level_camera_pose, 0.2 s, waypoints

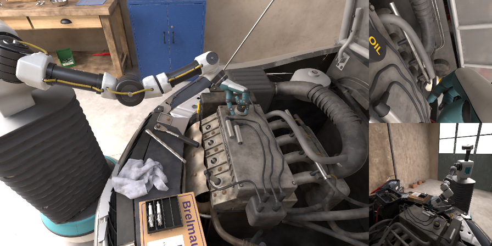R 221 556 615, 14 79 -60, 98 -18 -1, 20, tips 15 22 124, 15 72 125, 6 43 74, -10 40 66, -22 39 59. Camera 1454, 0 71 70, 100 0 0
R555639404514579440598482499020t500500500i500500500m500500500r500500500l500500500

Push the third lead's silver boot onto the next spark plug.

R555645404514579440598482499020r500500499
